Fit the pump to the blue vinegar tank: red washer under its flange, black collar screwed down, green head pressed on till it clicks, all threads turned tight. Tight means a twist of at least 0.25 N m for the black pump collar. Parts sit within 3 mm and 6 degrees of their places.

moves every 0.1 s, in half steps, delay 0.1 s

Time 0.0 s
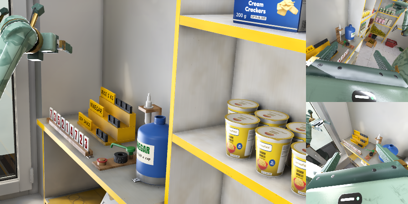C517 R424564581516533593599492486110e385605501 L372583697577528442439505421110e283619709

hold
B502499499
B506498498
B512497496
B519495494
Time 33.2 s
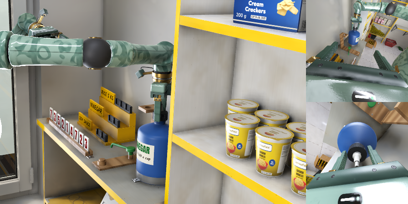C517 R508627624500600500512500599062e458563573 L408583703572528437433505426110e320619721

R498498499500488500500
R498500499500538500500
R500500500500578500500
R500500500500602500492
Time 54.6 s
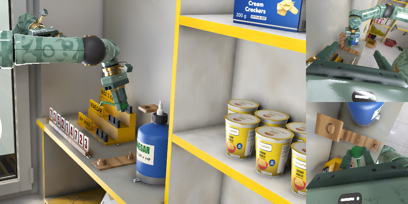C517 R473625660531594488461501408034e453562595 L408583703572528437433505426110e320619721

R497394468497448501500
R517412453497446501500
R532434439500446500500
R551460424500446500500
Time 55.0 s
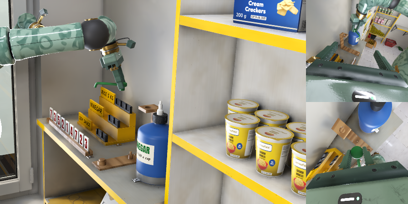C517 R476606650534594500499500400034e456550578 L408583703572528437433505426110e320619721

R565480411500446500500
R571494405500448500500
R573500406500450500500
R567502412500454500500
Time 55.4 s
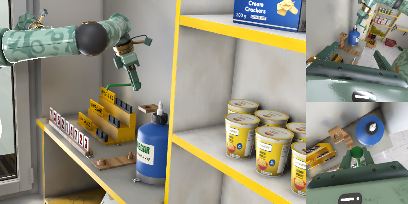C517 R491604631531594513537501407034e456552553 L408583703572528437433505426110e320619721

R557502425500462500500
R539502447499472497500
R525502468499482497500
R510500487
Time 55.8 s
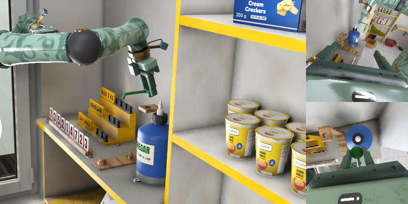C517 R500604619528594520557500418034e453554543 L408583703572528437433505426110e320619721

hold
hold
R506500506
R517502514
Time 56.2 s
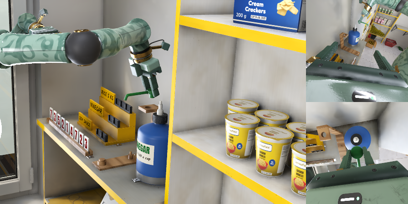C517 R501604619528594520558500418034e454554543 L408583703572528437433505426110e320619721

R529504522
R533508527
R527512521
R515516511
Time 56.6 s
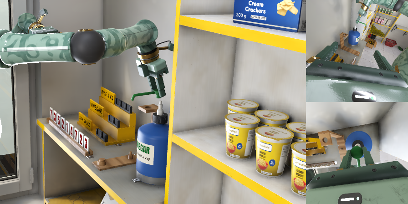C517 R508606624527594520558500418034e456555550 L408583703572528437433505426110e320619721

R505516504
R500516500
R500514500
R497512501
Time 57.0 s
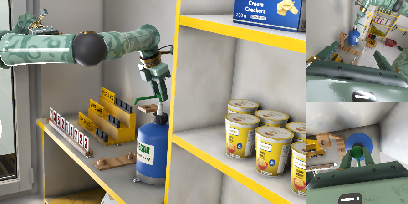C517 R508609624528594520557500418034e456557551 L408583703572528437433505426110e320619721

hold
hold
hold
R498512499
R498516499
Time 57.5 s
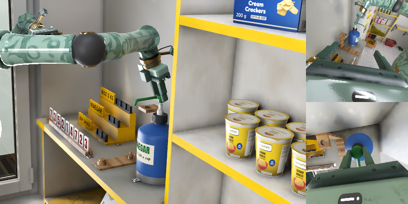C517 R508610624529594520557500418034e456557551 L408583703572528437433505426110e320619721

R498520499
R498526499
R500530500
R500532500
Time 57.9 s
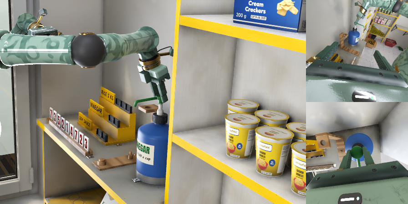C517 R508610624530593521557500418034e456558551 L407583703572528437433505426110e320619721

hold
hold
R498524499
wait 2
R498520499
R498516499
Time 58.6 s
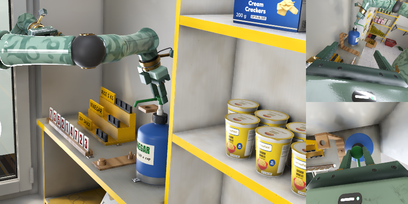C517 R508611624530593521557500418034e456558551 L407583703572528437433505426110e320619721

R498510499
R498502499
R498498499
R498494499
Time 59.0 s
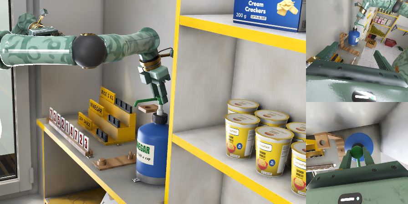C517 R508611624528594520557500418034e456558551 L408583703572528437433505426110e320619721

hold
hold
R498498499
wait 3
R498498499500500500526
hold
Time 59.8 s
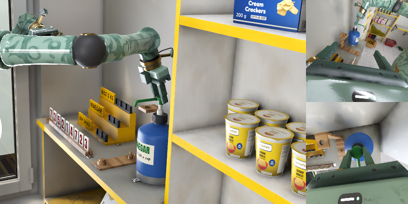C517 R508611624528594520557500418034e456558551 L408583703572528437433505426110e320619721

hold
hold
R499496497
R499484497
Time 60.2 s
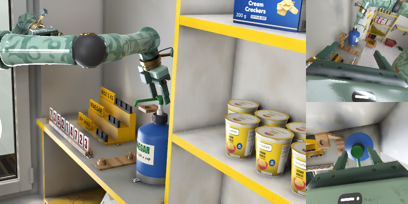C517 R508611624528594520557500418060e456557551 L408583703572528437433505426110e320619721

R494466498
R486446498
R470438495500502500507
R442442492
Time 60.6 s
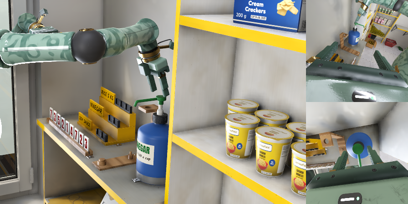C517 R505601623528594520557500418062e455553549 L408583703572528437433505426110e320619721

R419450491500500500512
R407454490
R407458490499500502505
R414464492
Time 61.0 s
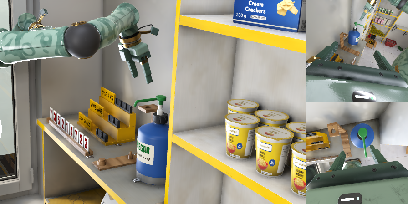C517 R487591621529594520557500418079e452549541 L408583703572528437433505426110e320619721

R428470494
R451480495
R471488497
hold
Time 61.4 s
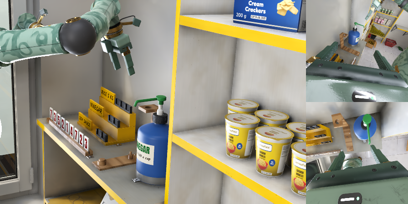C517 R476586620528594519557500418079e451547539 L408583703572528437433505426110e320619721

hold
hold
hold
hold
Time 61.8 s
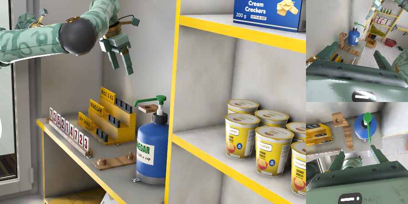C517 R475586620528594519557500418079e451546539 L408583703572528437433505426110e320619721

hold
hold
hold
hold
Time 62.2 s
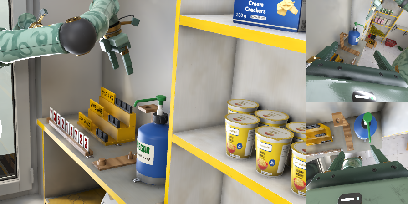C517 R475586620528594519557500418079e451546539 L408583703572528437433505426110e320619721

hold
hold
hold
hold
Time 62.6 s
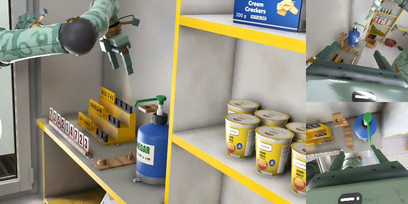C517 R475586620528594519557500418079e451546539 L408583703572528437433505426110e320619721

done
